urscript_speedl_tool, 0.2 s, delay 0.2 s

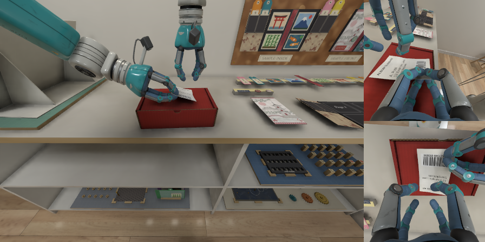R 23 124 397, 0 100 0, -74 1 67, 37, tips 0 -25 123, 26 0 123, 0 25 123, -26 0 123. L -23 154 323, 91 42 1, 36 -76 -54, 1, tips 0 8 122, 7 0 123, 0 -7 123, -7 0 123. Base. Head 0 38. Camera 1057, 0 62 79, 100 0 0

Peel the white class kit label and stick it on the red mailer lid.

speedl(in_tool([0.028, 0.033, 0.072, 0.00, 0.00, 0.00]), a=5) # right
rq_move(179) # right
set_thumb([0.000, 0.000, 0.000]) # right
set_index([0.000, 0.000, 0.000]) # right
set_middle([0.000, 0.000, 0.000]) # right
set_ring([0.000, 0.000, 0.000]) # right
speedl(in_tool([0.000, 0.000, 0.000, 0.00, 0.00, 0.00]), a=5) # left
rq_move(255) # left
set_thumb([0.000, 0.006, 0.005]) # left
set_index([0.014, 0.005, 0.007]) # left
set_middle([0.000, -0.010, 0.005]) # left
set_ring([-0.013, 0.005, 0.008]) # left
set_base([0.000, 0.000, 0.00])
set_head([0.00, 0.00])
